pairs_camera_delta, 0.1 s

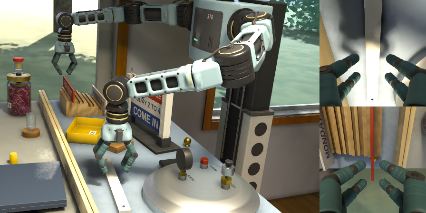R -422 -157 1725, -8 95 29, -92 5 -39, 22, tips 19 -19 131, 19 19 131, -19 19 131, -19 -19 131. L -127 165 1096, -8 95 30, 95 -1 30, 43, tips 18 30 131, 19 -30 131, -19 -30 131, -19 30 131. Base. Camera 556, 8 -95 -30

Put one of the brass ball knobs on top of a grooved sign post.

R: position x=-1 y=+0 z=+3 rotation rx=+0.3 ry=+0.0 rz=+0.2 grip=+1 index index_x=+0 index_y=+0 index_z=+0 ring ring_x=+0 ring_y=-1 ring_z=+0 | L: position x=+0 y=+0 z=+0 grip=+1 thumb thumb_x=+0 thumb_y=+1 thumb_z=+0 index index_x=+0 index_y=+0 index_z=+0 middle middle_x=+0 middle_y=+0 middle_z=+0 ring ring_x=+0 ring_y=+1 ring_z=+0
